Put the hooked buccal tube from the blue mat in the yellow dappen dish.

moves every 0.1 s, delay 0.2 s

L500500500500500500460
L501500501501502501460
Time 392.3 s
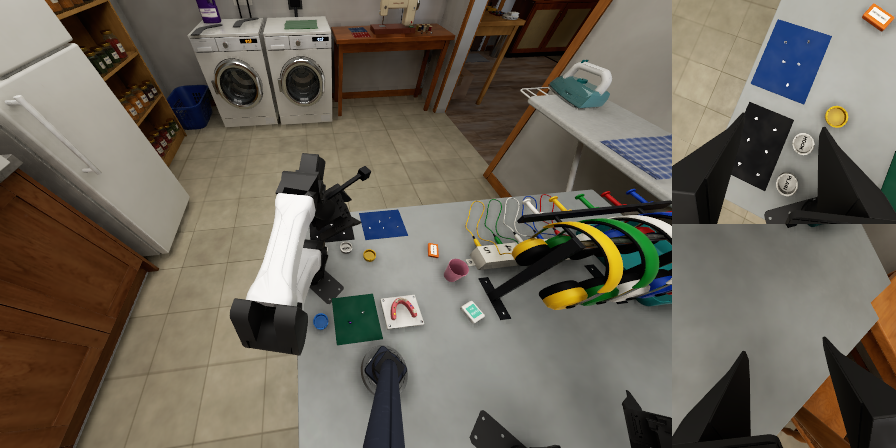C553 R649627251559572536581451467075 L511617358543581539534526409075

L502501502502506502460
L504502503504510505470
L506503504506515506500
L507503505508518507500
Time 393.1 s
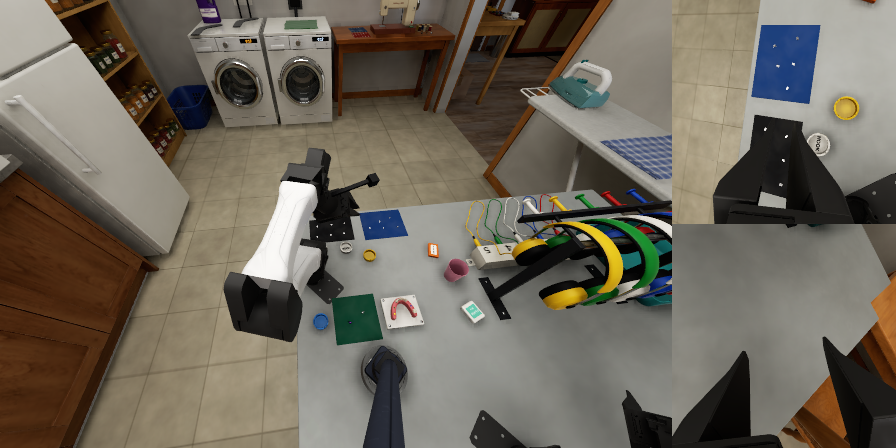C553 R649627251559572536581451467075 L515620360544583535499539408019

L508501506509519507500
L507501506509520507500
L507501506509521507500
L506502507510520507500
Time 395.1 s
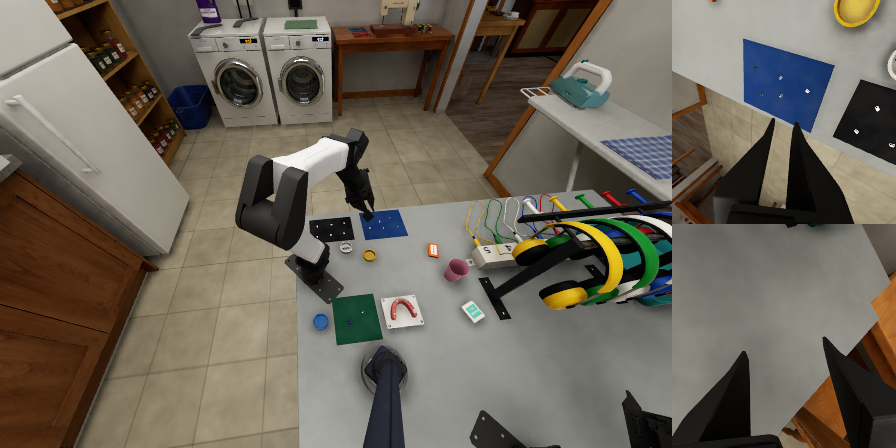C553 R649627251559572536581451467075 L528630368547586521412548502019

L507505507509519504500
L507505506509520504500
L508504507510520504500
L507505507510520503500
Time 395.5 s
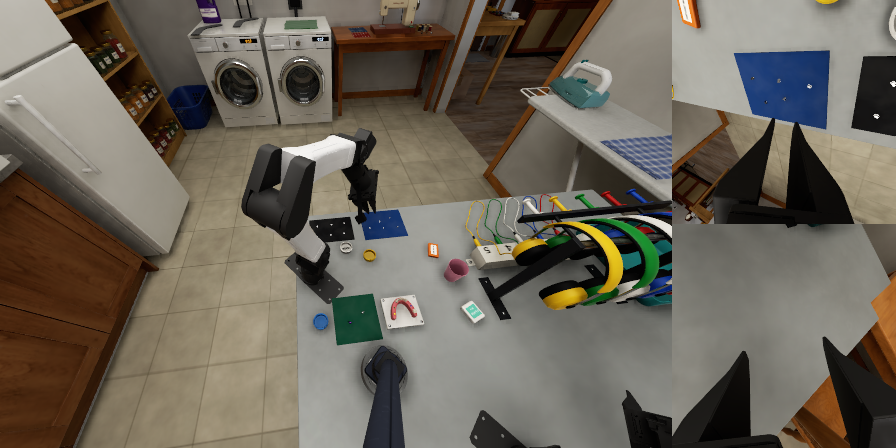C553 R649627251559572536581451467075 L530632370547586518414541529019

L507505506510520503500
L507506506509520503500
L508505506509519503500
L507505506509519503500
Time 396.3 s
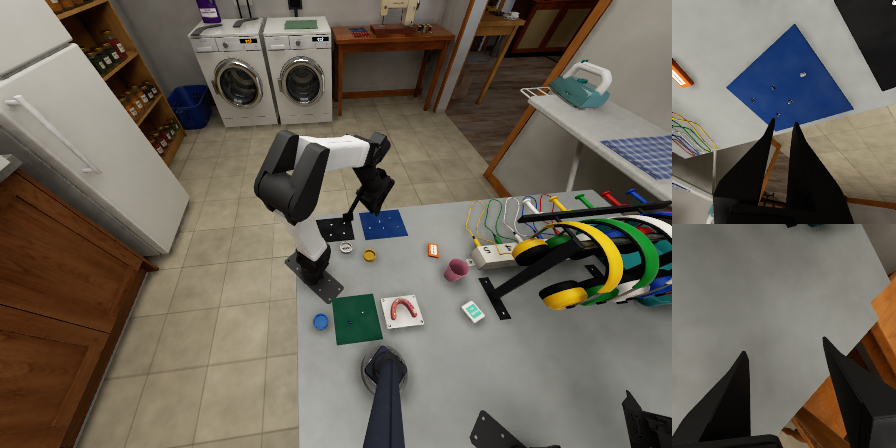C553 R649627251559572536581451467075 L534639373548587512442521579019

L506508504509520502500
L505510504508519502500
L504511502508519502500
L504511500507519502500
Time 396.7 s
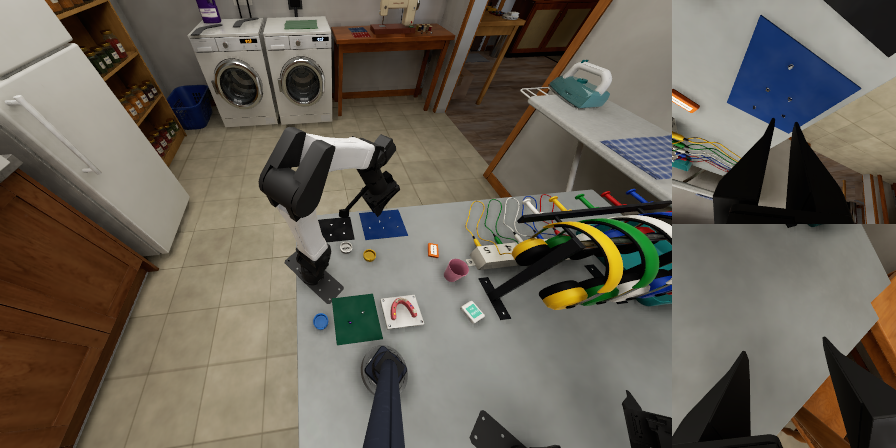C553 R649627251559572536581451467075 L536641375549587511461510591019

L503510499506517502500
L503511500504512501500
L503514500502508501500
L502513499
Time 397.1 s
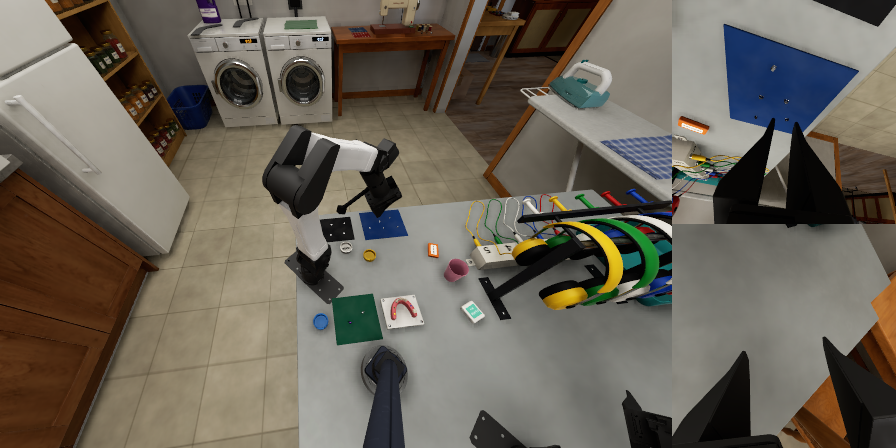C553 R649627251559572536581451467075 L537644375549587509481501598019

hold
L501504498
hold
hold
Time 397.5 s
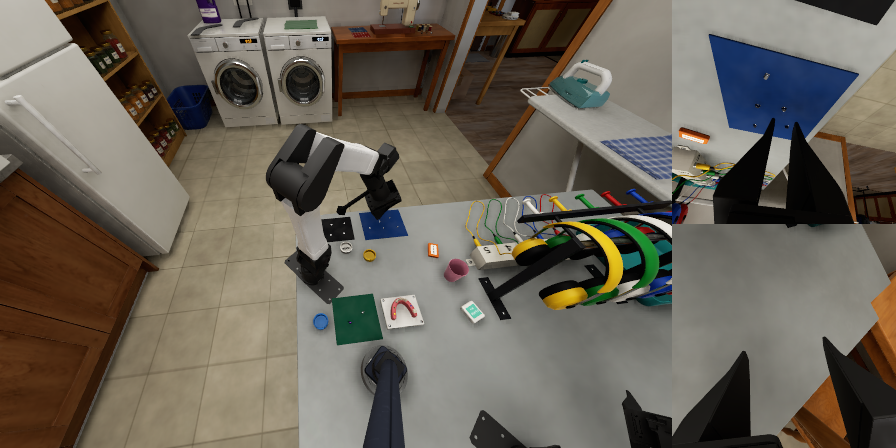C553 R649627251559572536581451467075 L537646376548587508483500599019

L504505499500501499500
L508508499501501498500
L511512499502501498500
L511515499502500498500
L507515500
L503512499
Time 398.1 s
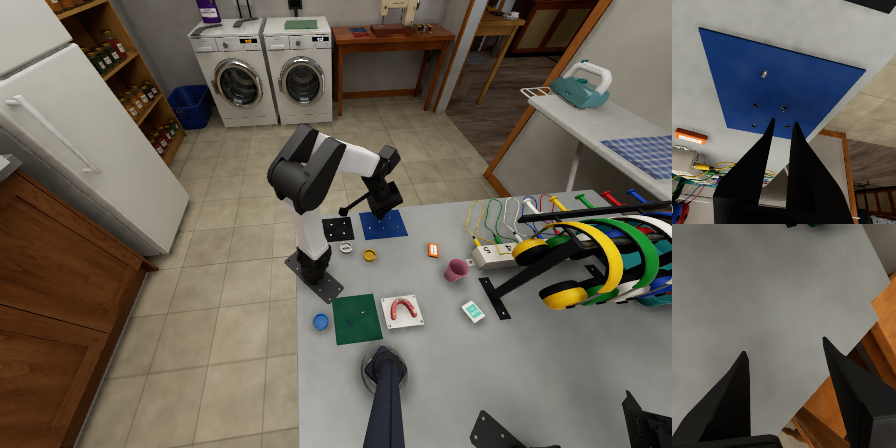C553 R649627251559572536581451467075 L541649376551585510484498599019

L501508499
hold
hold
L499504498500500500494
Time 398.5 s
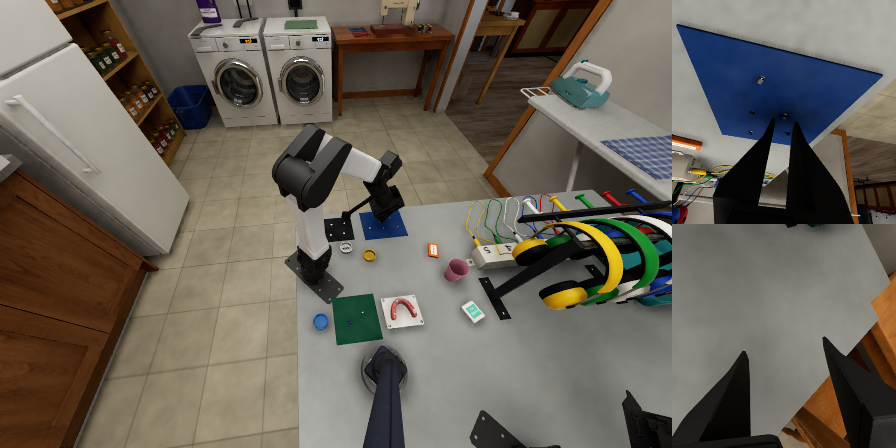C553 R649627251559572536581451467075 L542651377552585511484497599019

L498504497
L498504496499500501500
L499503497
L498504497
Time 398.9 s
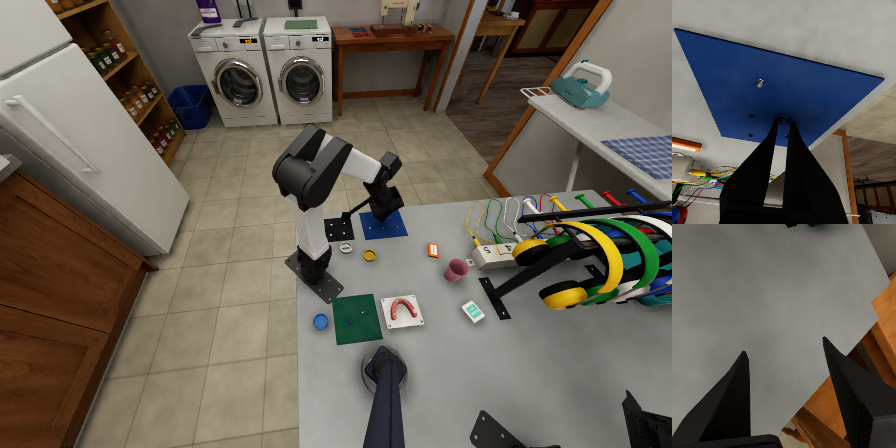C553 R649627251559572536581451467075 L542652376552585511483497599013

hold
hold
L498502498
L497501499499499501500
L497500498
hold
hold
L497501498498500502500
hold
hold
L499500499
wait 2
L499500500500500500494
L500500500
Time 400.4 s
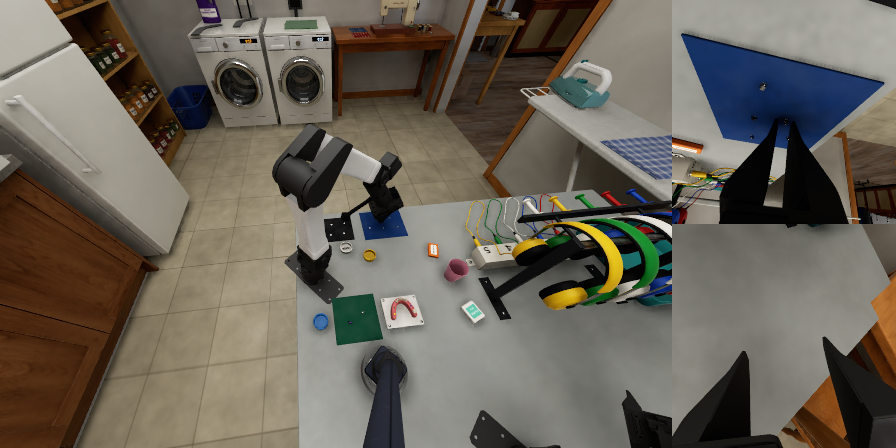C553 R649627251559572536581451467075 L541652376551585510483498599013

hold
L500500500500500500497
hold
hold
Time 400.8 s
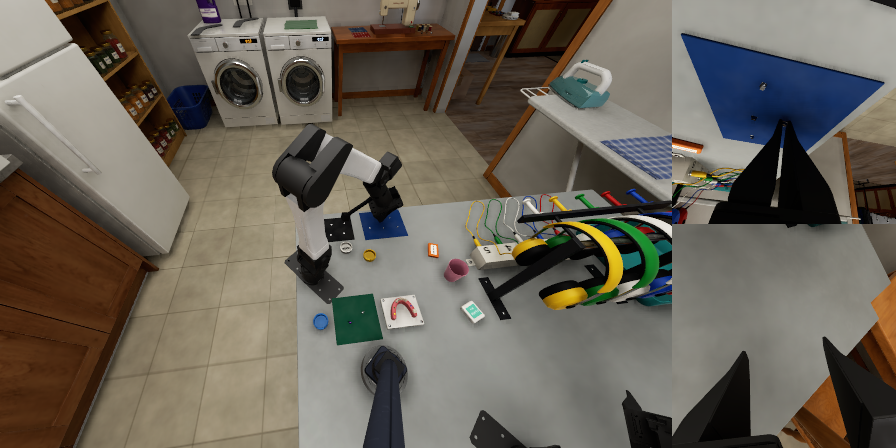C553 R649627251559572536581451467075 L541652376551585510484498599005

L500500501500500500508
hold
hold
L500491499
